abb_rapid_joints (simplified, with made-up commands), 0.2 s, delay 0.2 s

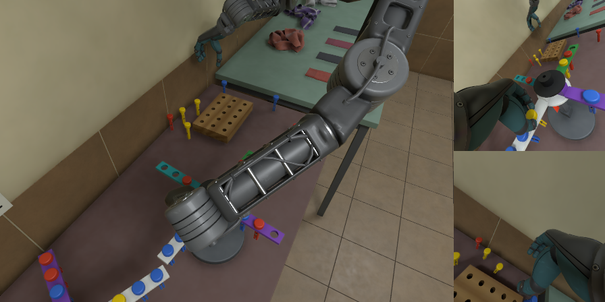R joints -30 12 -28 135 -41 -97 77, 282 -210 248, 0 0 -100, 57 -82 0, 60, tips 15 9 124, 21 84 125, 4 84 125, -12 85 122. L joints 55 35 -60 36 105 -79 -106, 588 357 223, 0 -1 -100, 5 100 -1, 18, tips 14 -30 124, 24 -64 125, 6 -64 125, -10 -43 56. Torso joints 571. Base. Camera 669 667 797, -32 -59 -74, -89 46 2
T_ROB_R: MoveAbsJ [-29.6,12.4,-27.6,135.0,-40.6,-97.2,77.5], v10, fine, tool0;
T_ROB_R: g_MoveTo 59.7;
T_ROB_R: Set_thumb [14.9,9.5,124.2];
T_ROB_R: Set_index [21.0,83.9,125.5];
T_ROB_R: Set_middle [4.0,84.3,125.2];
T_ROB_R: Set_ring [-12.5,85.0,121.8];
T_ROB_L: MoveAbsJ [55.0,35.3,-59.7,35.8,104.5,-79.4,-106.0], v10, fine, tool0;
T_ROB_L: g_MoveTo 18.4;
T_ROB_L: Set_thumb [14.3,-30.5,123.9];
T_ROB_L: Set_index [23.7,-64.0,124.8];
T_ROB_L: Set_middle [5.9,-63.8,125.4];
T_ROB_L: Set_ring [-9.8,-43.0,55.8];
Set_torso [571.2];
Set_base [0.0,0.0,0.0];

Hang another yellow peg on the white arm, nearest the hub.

T_ROB_R: Set_thumb [15.5,9.1,124.3];
T_ROB_R: Set_index [21.0,83.8,125.4];
T_ROB_R: Set_middle [4.0,84.8,124.9];
T_ROB_R: Set_ring [-12.5,84.8,121.8];
T_ROB_L: MoveAbsJ [54.8,35.0,-59.7,35.5,104.4,-79.1,-106.3], v10, fine, tool0;
T_ROB_L: g_MoveTo 27.3;
T_ROB_L: Set_thumb [14.3,-25.4,124.3];
T_ROB_L: Set_index [23.8,-69.4,124.9];
T_ROB_L: Set_middle [5.9,-68.4,125.7];
T_ROB_L: Set_ring [-9.8,-43.1,55.7];
